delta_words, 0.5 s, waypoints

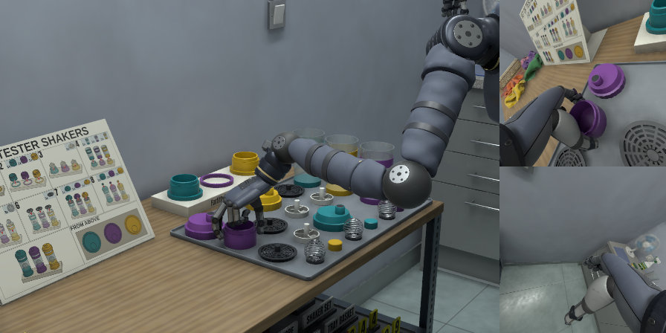R 568 289 2206, 0 100 0, -22 0 98, 96, tips 15 -12 123, 21 106 124, 4 106 125, -13 107 122, -28 104 102. L -23 702 1661, 0 100 0, 98 0 22, 77, tips 15 -1 125, 23 -93 126, 6 -93 125, -10 -40 66, -21 -39 59. Base. Camera 738, 0 31 95, 100 0 0

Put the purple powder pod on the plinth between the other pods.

R right 0 L down 2 close 24t502468498i499516500m500518498r500500496l501500497 B500500500
